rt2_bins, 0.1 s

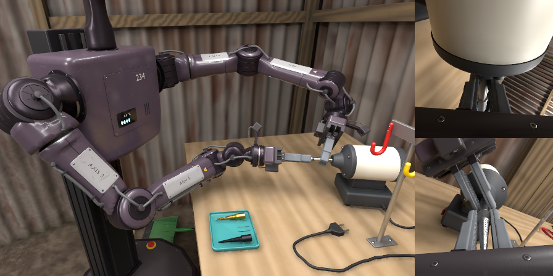R 566 214 118, 95 31 0, 26 -79 55, 15. L 613 229 118, -6 -84 -55, 17 -55 82, 12. Base. Camera 622 -480 485, -44 80 -42, 88 47 -2

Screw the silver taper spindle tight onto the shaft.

0 128 128 128 128 128 128 185 128 128 128 128 128 128 255 128 128 128
